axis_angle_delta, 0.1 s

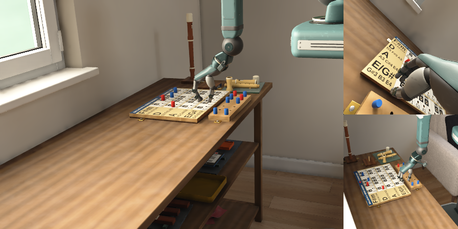R 514 14 854, 1 0 -100, 100 0 1, 25, tips 15 27 125, 24 66 126, 7 67 125. Base. Camera -202 1444 1318, 49 -81 -31, -86 -50 -7

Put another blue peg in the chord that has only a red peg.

position: -3.6 0.5 -0.6; rotation: -0.14 0.84 0.53 0.6; gripper: 2.5; thumb: 0.0 0.0 0.0; index: 0.0 0.0 0.0; middle: 0.0 0.0 0.0
base: 0.0 0.0 0.0
